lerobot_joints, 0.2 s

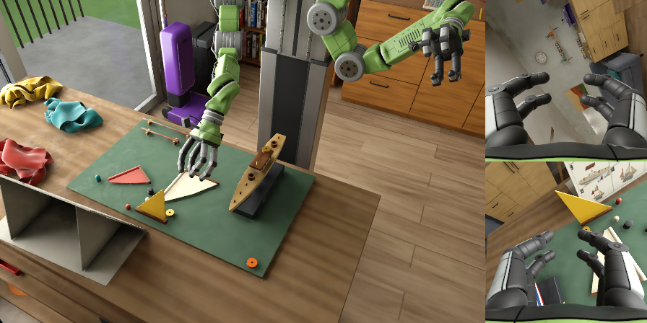R joints -26 -9 34 76 138 69 -50, 610 -32 153, 74 -1 -67, -33 -88 -34, 36, tips 19 -26 146, 18 26 147, -18 26 147, -18 -26 147. L joints 88 -19 46 111 122 -113 -34, 342 481 492, 100 0 -9, -8 50 -86, 46, tips 18 31 131, 18 -31 131, -18 -31 131, -18 31 131. Torso joints 818. Base. Camera 1239 441 935, -65 -32 -69, -46 89 1
{"right_j1.pos": -26.0, "right_j2.pos": -9.4, "right_j3.pos": 34.1, "right_j4.pos": 76.1, "right_j5.pos": 137.8, "right_j6.pos": 68.7, "right_j7.pos": -49.5, "right_grip.pos": 28, "right_thumb_x.pos": 18.7, "right_thumb_y.pos": -25.7, "right_thumb_z.pos": 146.3, "right_index_x.pos": 18.4, "right_index_y.pos": 25.9, "right_index_z.pos": 146.7, "right_middle_x.pos": -18.4, "right_middle_y.pos": 25.7, "right_middle_z.pos": 146.6, "right_ring_x.pos": -18.4, "right_ring_y.pos": -25.9, "right_ring_z.pos": 146.8, "left_j1.pos": 87.8, "left_j2.pos": -19.2, "left_j3.pos": 46.2, "left_j4.pos": 111.5, "left_j5.pos": 122.0, "left_j6.pos": -113.2, "left_j7.pos": -34.2, "left_grip.pos": 37, "left_thumb_x.pos": 18.0, "left_thumb_y.pos": 31.2, "left_thumb_z.pos": 130.6, "left_index_x.pos": 18.4, "left_index_y.pos": -30.9, "left_index_z.pos": 130.9, "left_middle_x.pos": -18.4, "left_middle_y.pos": -30.5, "left_middle_z.pos": 130.7, "left_ring_x.pos": -18.4, "left_ring_y.pos": 30.7, "left_ring_z.pos": 130.6, "t1.pos": 818.2, "forward.pos": 0.0, "left.pos": 0.0, "turn_left.pos": 0.0}

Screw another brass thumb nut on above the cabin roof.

{"right_j1.pos": -22.0, "right_j2.pos": -9.7, "right_j3.pos": 32.2, "right_j4.pos": 74.1, "right_j5.pos": 140.8, "right_j6.pos": 57.6, "right_j7.pos": -63.1, "right_grip.pos": 28, "right_thumb_x.pos": 18.7, "right_thumb_y.pos": -25.8, "right_thumb_z.pos": 146.3, "right_index_x.pos": 18.4, "right_index_y.pos": 25.7, "right_index_z.pos": 146.6, "right_middle_x.pos": -18.4, "right_middle_y.pos": 25.8, "right_middle_z.pos": 146.6, "right_ring_x.pos": -18.4, "right_ring_y.pos": -26.4, "right_ring_z.pos": 146.7, "left_j1.pos": 87.8, "left_j2.pos": -19.2, "left_j3.pos": 46.2, "left_j4.pos": 111.5, "left_j5.pos": 122.0, "left_j6.pos": -113.2, "left_j7.pos": -34.2, "left_grip.pos": 37, "left_thumb_x.pos": 18.1, "left_thumb_y.pos": 31.2, "left_thumb_z.pos": 130.6, "left_index_x.pos": 18.4, "left_index_y.pos": -30.9, "left_index_z.pos": 131.0, "left_middle_x.pos": -18.4, "left_middle_y.pos": -30.1, "left_middle_z.pos": 130.6, "left_ring_x.pos": -18.4, "left_ring_y.pos": 30.7, "left_ring_z.pos": 130.7, "t1.pos": 818.2, "forward.pos": 0.0, "left.pos": -0.1, "turn_left.pos": 0.0}
